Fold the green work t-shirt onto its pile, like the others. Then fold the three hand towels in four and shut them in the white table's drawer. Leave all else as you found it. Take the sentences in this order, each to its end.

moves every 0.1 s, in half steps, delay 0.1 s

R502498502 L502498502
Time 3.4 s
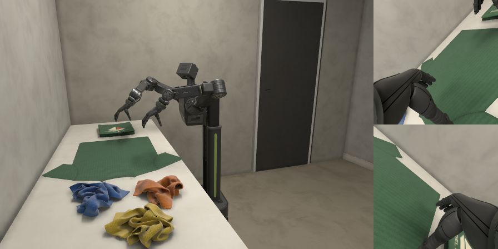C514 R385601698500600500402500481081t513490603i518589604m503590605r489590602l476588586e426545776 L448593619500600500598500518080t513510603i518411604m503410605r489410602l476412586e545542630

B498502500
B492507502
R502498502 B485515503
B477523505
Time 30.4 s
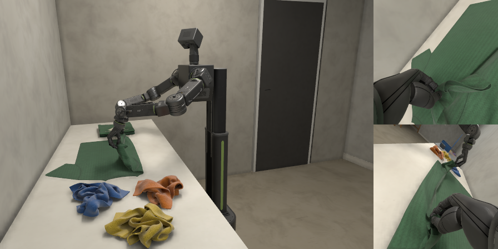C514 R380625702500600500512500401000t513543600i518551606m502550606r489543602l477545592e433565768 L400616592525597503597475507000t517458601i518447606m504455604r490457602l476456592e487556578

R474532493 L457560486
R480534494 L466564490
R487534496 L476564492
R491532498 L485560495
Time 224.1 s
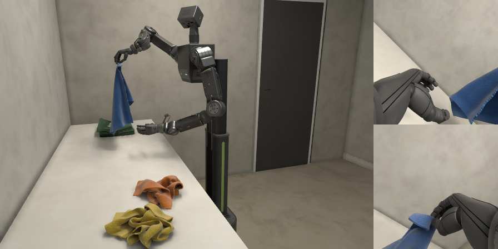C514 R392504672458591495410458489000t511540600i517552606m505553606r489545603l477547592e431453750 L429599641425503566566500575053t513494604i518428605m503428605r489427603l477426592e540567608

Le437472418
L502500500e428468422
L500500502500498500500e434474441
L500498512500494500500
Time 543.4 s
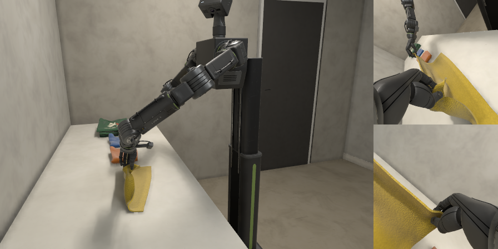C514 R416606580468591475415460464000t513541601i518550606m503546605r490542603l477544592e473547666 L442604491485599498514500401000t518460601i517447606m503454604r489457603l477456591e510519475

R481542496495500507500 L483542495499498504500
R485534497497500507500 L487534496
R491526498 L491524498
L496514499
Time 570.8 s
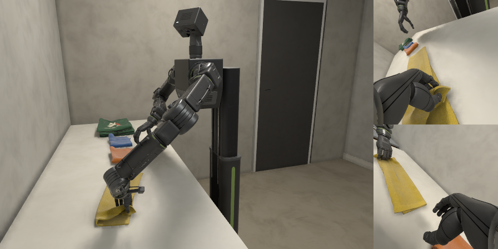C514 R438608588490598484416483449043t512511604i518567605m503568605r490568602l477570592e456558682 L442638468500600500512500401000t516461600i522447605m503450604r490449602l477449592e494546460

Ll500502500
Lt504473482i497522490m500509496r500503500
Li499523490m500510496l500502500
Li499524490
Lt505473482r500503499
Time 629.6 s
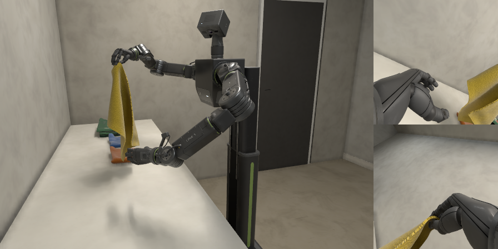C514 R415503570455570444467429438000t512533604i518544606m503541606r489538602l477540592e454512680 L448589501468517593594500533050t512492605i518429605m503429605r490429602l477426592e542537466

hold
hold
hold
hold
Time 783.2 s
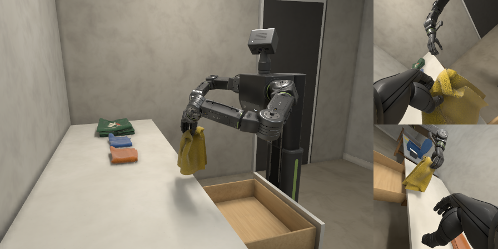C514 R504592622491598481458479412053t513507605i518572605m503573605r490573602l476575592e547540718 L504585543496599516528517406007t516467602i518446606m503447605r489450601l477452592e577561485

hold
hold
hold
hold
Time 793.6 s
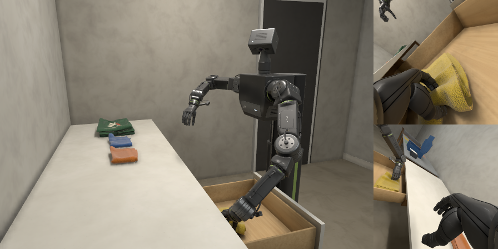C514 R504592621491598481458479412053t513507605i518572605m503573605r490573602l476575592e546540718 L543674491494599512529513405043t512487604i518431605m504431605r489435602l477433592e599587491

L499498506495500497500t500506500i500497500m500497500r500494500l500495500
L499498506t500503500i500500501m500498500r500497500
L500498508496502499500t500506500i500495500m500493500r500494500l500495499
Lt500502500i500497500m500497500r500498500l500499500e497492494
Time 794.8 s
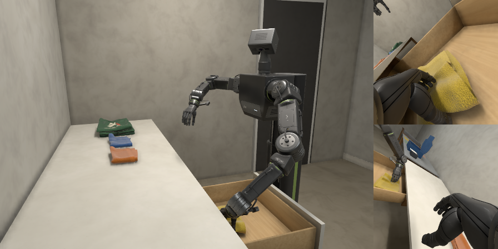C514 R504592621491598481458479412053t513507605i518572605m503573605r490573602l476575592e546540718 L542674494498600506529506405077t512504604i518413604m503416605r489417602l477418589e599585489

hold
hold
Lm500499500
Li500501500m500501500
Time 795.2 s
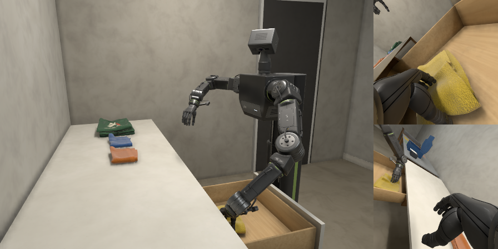C514 R504592621491598481458479412053t513507605i518572605m503573605r490573602l476575592e546540718 L542674494498600505529505404078t512505604i518415605m503413605r489416602l476417588e599585489

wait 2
Lm500501500
Lm500502500
hold
Lm500502500
L502502502498498502500m500502500
L501504504498496502500
L499504506497492505500
L496502509497490507500m500502501
L490500514497486507500i500499500
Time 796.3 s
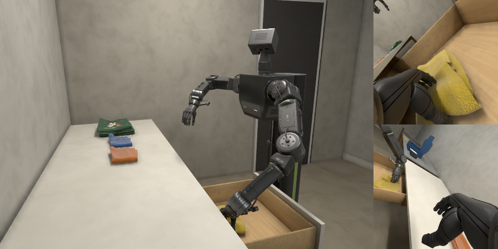C514 R504592621491598481458479412053t513507605i518572605m503573605r490573602l476575592e546540718 L542675495497600504531505405077t512505604i518416605m503415605r489416602l476417588e600585489

L487500519497486507500
L484500521497484507500
L484500523497486507500
L486500523497488507500i500498500
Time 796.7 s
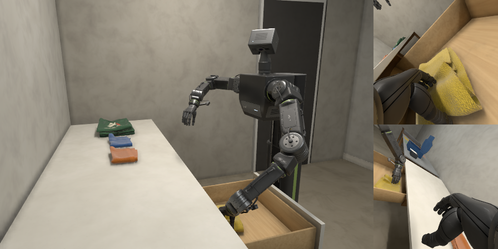C514 R504592621491598481458479412053t513507605i518572605m503573605r490573602l476575592e546540718 L540675497493600502538505408076t512505604i518417606m504417606r489416602l476417588e603585488

L489498518t500501500i500497499m500499499r500499500l500499499
L494488511499496504500
L499476504500498502500t500502500i500497499m499498500r500498500l500498499
L504462499502498502500i500495499m499498500
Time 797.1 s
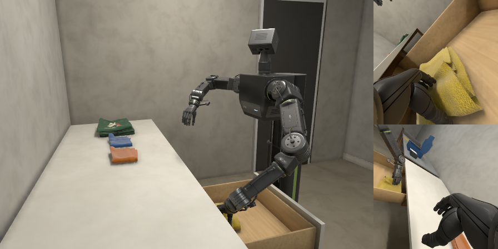C514 R504592621491598481458479412053t513507605i518572605m503573605r490573602l476575592e546540718 L537674500490600501543505410077t512506604i517416606m504416605r489415602l477417589e605585488

L508448498504500501500i500496499m500499500
L515432501504502501500i500499500
L520420508506504499500t501498500r500501500l500501500
L525412514506504499500t501499500i500502500l501500500
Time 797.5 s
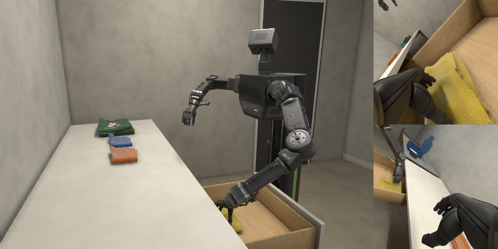C514 R504592621491598481458479412053t513507605i518572605m503573605r490573602l476575592e546540718 L538668500489599502543507410080t512507604i518413605m503414605r489414602l476415587e609580484

L526410517507504497500i500502500m500501500l500501500
L520410519506504497500e527440472
L512410522506506497500t500498500i500501500r500502500l499500500e518444476
L505410524506506497500t500499500i500501500m500501500l500502501
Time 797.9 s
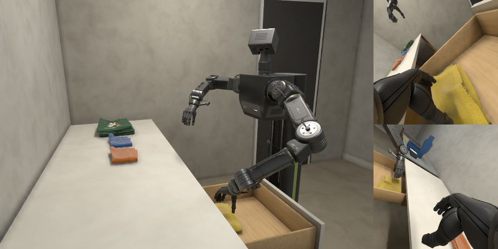C514 R504592621491598481458479412053t513507605i518572605m503573605r490573602l476575592e546540718 L542652503491599506541509409078t513506604i517415605m503415605r489415602l477416588e615571479

L499410527505506495500t500499500i500501500r500502500l500501501
L496412531503504495500t500493501i500504501m500503500
L496416533503504495500t500498500i500502500r500502500
L496424533503504495500t500493501i500504501l500501501
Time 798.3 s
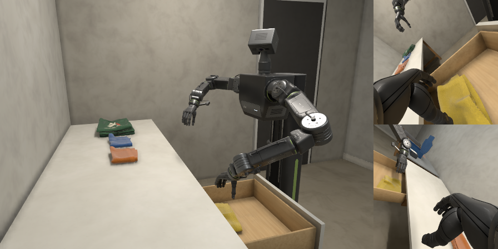C514 R504592621491598481458479412053t513507605i518572605m503573605r490573602l476575592e546540718 L542637507493599508538510408074t513504604i517417605m503416605r489417602l477417588e617562476

L495434529t500501500i500501500
L497450527
L498464521502502498500m500501500
L500478512
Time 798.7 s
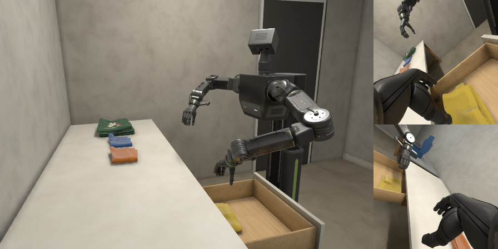C514 R504592621491598481458479412053t513507605i518572605m503573605r490573602l476575592e546540718 L541627512495599509537510408068t513500605i517420606m503418605r489418602l477418589e618559475

hold
hold
hold
hold
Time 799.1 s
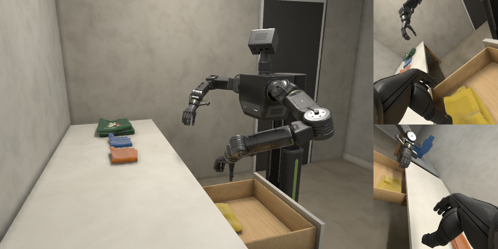C514 R504592621491598481458479412053t513507605i518572605m503573605r490573602l476575592e546540718 L541623514496599509536510407070t513502605i517420606m504419605r489418602l477418589e617558475

B502498500
B508494500
B516487500
B523480499
B530474499
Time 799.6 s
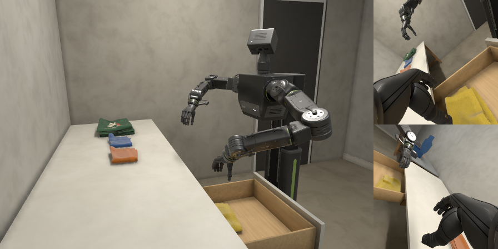C514 R501591622490598482458479412053t513507605i518572605m503573605r490573602l476575592e542540719 L538623515496599510536511407070t513502605i517420606m504419605r489418602l477418589e613558476

L495500505 B537470499
B542465499
B546461498
B550458498
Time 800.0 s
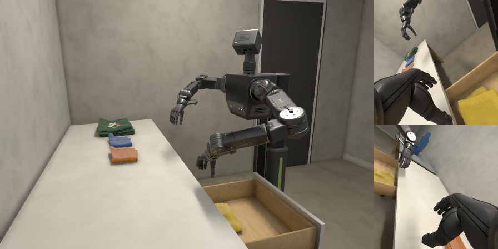C514 R483592631491598481458479412053t513507605i518572605m503573605r490573602l476575592e525540727 L519623523496599510536510407070t513502605i517420606m504419605r489418602l477418589e595558484

B552456498
B553455499
B553455499
B552457498
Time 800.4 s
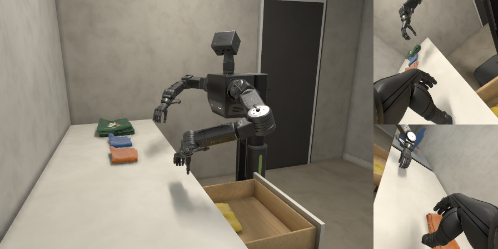C514 R456592643491598481457479412053t513507605i518572605m503573605r490573602l476575592e499540739 L492624535496599510536510407070t513502605i517420606m504419605r489418602l477418589e568558496

B549459498
B546461498
B542465499
B536470499
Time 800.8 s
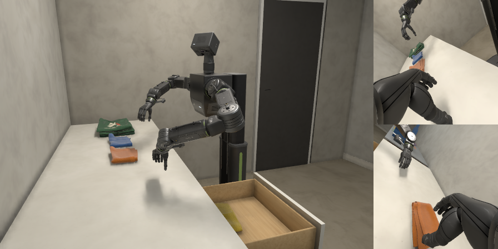C514 R431592655491598481457479412053t513507605i518572605m503573605r490573602l476575592e475540751 L466624547497599510535510407070t513502605i517420606m504419605r489418602l477418589e542558507

B529475499
B523481499
B515488500
B507494500
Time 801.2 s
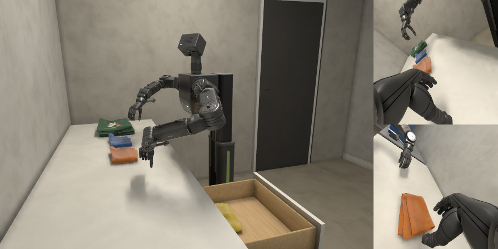C514 R415592663491598481457479412053t513507605i518572605m503573605r490573602l476575592e459540758 L450623554497600509535510407070t513502605i517420606m504419605r489418602l477418589e526558514

hold
hold
hold
hold
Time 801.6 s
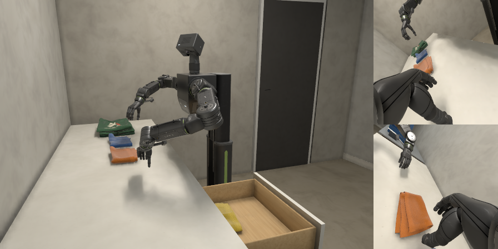C514 R413592663490598481457479412053t513507605i518572605m503573605r490573602l476575592e457540759 L448623555496599510535510407070t513502605i517420606m504419605r489418602l477418589e524558515

hold
hold
hold
hold
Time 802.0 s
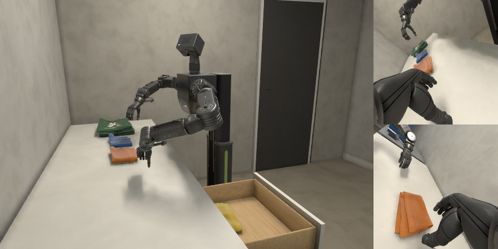C514 R413592663491598481457479412053t513507605i518572605m503573605r490573602l476575592e457540759 L448624555496599510535510407070t513502605i517420606m504419605r489418602l477418589e524558515

L496496509
L487494519
L476490533502502500500
L468488543502502502500
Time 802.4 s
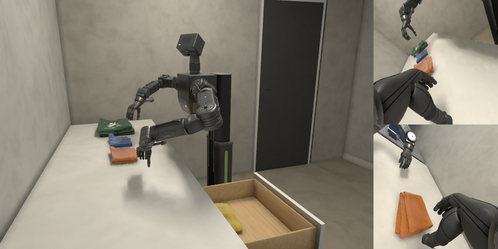C514 R413592663490598481457479412053t513507605i518572605m503573605r490573602l476575592e457540759 L448623555496599510535510407070t513502605i517420606m504419605r489418602l477418589e523559515

L458486555502502502500
L447484565502502502500
L443486572502502502500
L437488575502504502500
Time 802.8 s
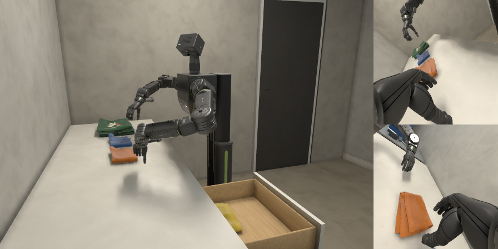C514 R413592663491598481457479412053t513507605i518572605m503573605r490573602l476575592e457540759 L441621564496599511534511407070t513502605i517420606m504419605r489418602l477418589e516563516

L437492575504504501500
L435494574
L431496574503502504500
L429500575503502504500e416526541
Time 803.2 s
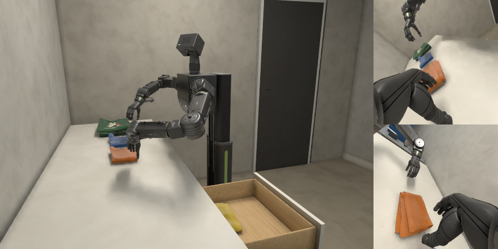C514 R413592663491598481457479412053t513507605i518572605m503573605r490573602l476575592e457540759 L430620576497599513532513406070t513502605i517420606m504419605r489418602l477418589e504570521

L427504575503504504500
L427508573502504502500
L432512568502504502500
L440520560
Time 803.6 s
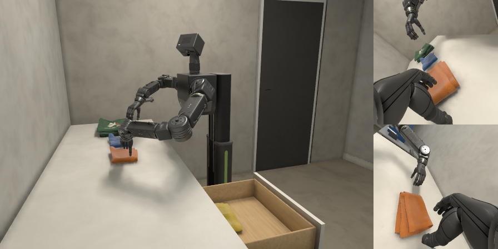C514 R413592663490598481457479412053t513507605i518572605m503573605r490573602l476575592e457540759 L419620587496599514530515406070t513502605i517420606m504419605r489418602l477418589e490575528

L455542551500502502500
L466564543
L479572530
L490568520
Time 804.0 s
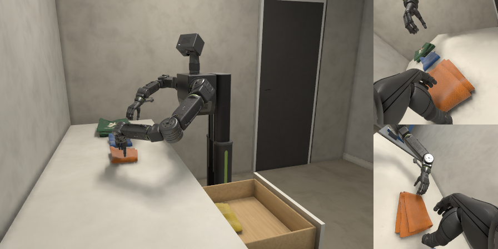C514 R413592663491598481457479412053t513507605i518572605m503573605r490573602l476575592e457540759 L409625597496599515528515405070t513502605i517420606m504419605r489418602l477418589e481579538

L498556511
L501544506
L502526502
hold
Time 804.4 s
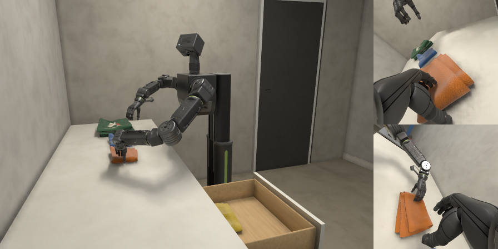C514 R413592663491598481457479412053t513507605i518572605m503573605r490573602l476575592e457540759 L407637601496599515528515405070t513502605i517420606m504419605r489418602l477418589e479584543

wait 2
Li500499499
hold
L502500500
L502502500i501499500
Lm500500501
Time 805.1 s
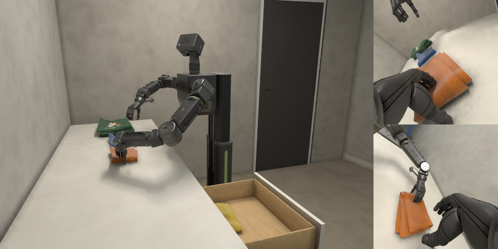C514 R413592663491598481457479412053t513507605i518572605m503573605r490573602l476575592e457540759 L407639601495599515528516405070t513502605i517419605m504419605r489418602l477418589e479584543

L502502500
L502502500
L502504500
hold
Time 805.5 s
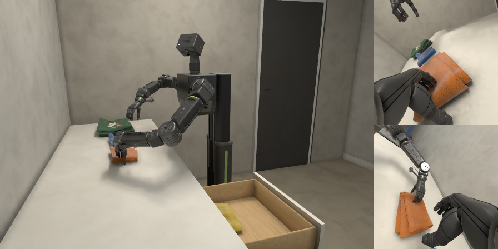C514 R413592663491598481457479412053t513507605i518572605m503573605r490573602l476575592e457540759 L407639601495599515528516405070t513502605i518419605m504419606r489418602l477418589e479585543

Li500501501
Li500502501m500499500r500504500l500502501
L502500502t500490501i499507501m500503500r500507500l500505502
L501500504t500499500i500501500m500501500r500501500l500499500
Lt500498500i500503500m500504500r500503500l500503501
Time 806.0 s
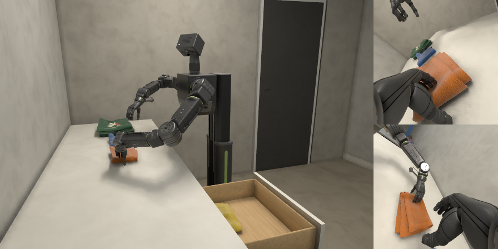C514 R413592663491598481457479412053t513507605i518572605m503573605r490573602l476575592e457540759 L407639601495599515528516405068t513500605i518420606m504420606r489421602l477420590e479585544

L501502504t500500499i500503500m500505500r500504500l500504502
L499502506
L499502506t500497500i500503500m500505500r500505500l500506501
L499500506t500496500i500503500m500505500r500504500
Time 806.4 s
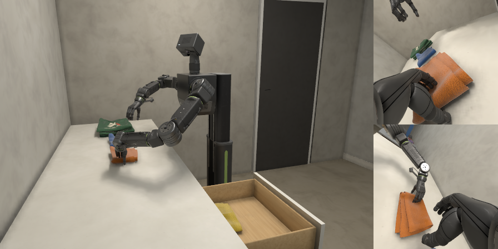C514 R413592663491598481457479412053t513507605i518572605m503573605r490573602l476575592e457540759 L406639602495599515528516405061t513497605i518423606m503423605r489425602l477424591e479585544

L501502506i500508500m500505500r500505500l500505500
L501502506i500503500m500505500r500505500
L501502506t500493500i500508500m500505500r500505500l500505500
L501502506t500497500i500503500m500505500r500505500
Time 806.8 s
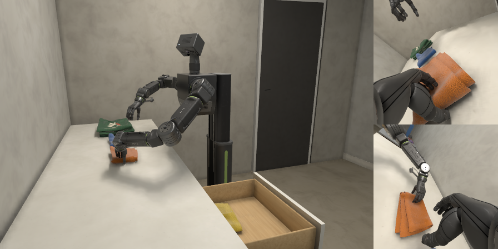C514 R413592663491598481457479412053t513507605i518572605m503573605r490573602l476575592e457540759 L406639603495599515528516405053t513494605i518428606m503428605r489430602l477430592e479585545

L501502506t500492500i500508500m500505500r500505500l500505500
L501502506t500497500i500504500m500505500r500505500
L501502506t500492500i500509500m500505500r500505500l500505500
L501504504t500496499i500505499m500505500r500505500
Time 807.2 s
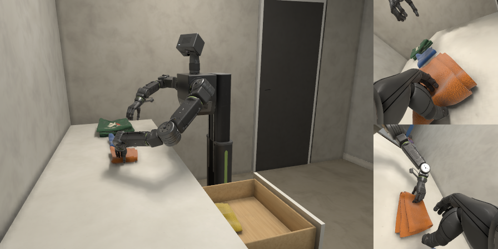C514 R413592663491598481457479412053t513507605i518572605m503573605r490573602l476575592e457540759 L406639605495599515528516405042t513488605i518432606m503433605r489435602l477435592e478585545

L501504504t500494499i500506499m500506500r500506500l500505500
L501504504i500506499r500506500
L501504504t500490500i500511500m500509500r500506500l500505500
L499504504m500505500r500506500
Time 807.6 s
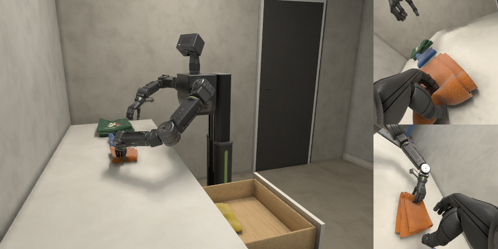C514 R413592663491598481457479412053t513507605i518572605m503573605r490573602l476575592e457540759 L405639606495599515528516405035t512484604i518436605m503437605r489440603l477440592e478585546

L499504504t500490500i500511500m500509500r500506499l500505500
L501504504t500496500i500507500m500505500r500505499
L501504504t500496500m500505500r500506500l500505500
L501504504t500495500i500502499m500506500r500505500l500504500
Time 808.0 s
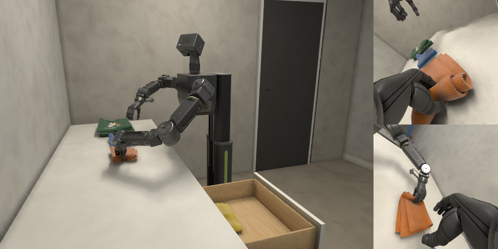C514 R413592664490598481457479412053t513507605i518572605m503573605r490573602l476575592e457540759 L405639607495599515528516405020t512476605i518443606m503443605r489445602l477445592e477585547

L501504504r500505500l500505500
L501504504t501498499m500506499r500507499l500505500
L501504504t501487496i500508498m500504498r500504499l500502500
Lt503471488i499516495m500508496
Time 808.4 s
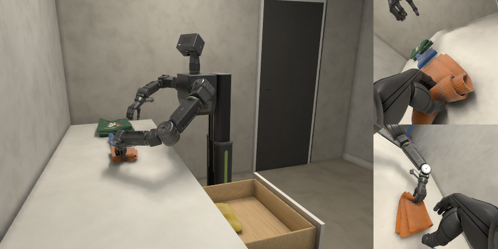C514 R413592663491598481457479412053t513507605i518572605m503573605r490573602l476575592e457540759 L405639608495599515528516405019t512477606i518445605m503447606r489451603l477451592e476585547

Lt506459478i499522491m501511495
Lt505461477i499521490m501511495
Lt505464478
hold
